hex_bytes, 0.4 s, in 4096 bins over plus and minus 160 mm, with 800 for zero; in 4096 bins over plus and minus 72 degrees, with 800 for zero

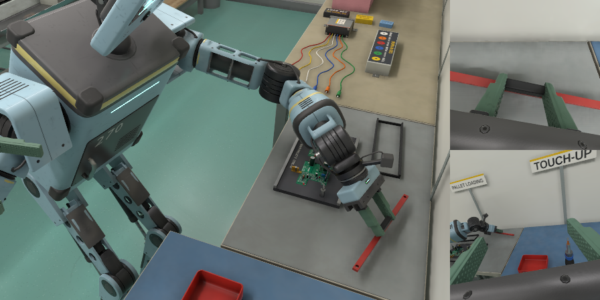R -297 417 468, 99 7 -12, -12 1 -99, 110. L 360 727 666, 55 70 -45, -63 0 -78, 49. Camera 1624, 0 62 79, 100 -1 0

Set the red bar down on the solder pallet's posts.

8007FF8008008008000005DE4C243C8927FE765A51
